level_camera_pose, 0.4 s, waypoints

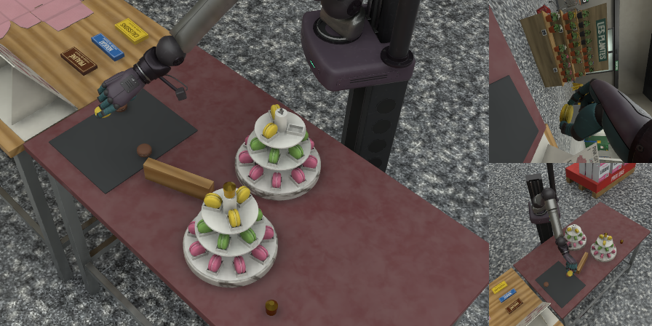R -354 1237 1256, -64 75 16, -47 -22 -86, 22, tips 15 21 124, 15 71 125, 7 44 64, -10 41 57, -22 41 52. Base. Camera 1439, 0 75 66, 100 -1 0
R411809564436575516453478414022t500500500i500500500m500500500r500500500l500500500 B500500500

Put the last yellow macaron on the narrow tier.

R433797551446584498439459432007t501512498i501488497m500500499r499502498
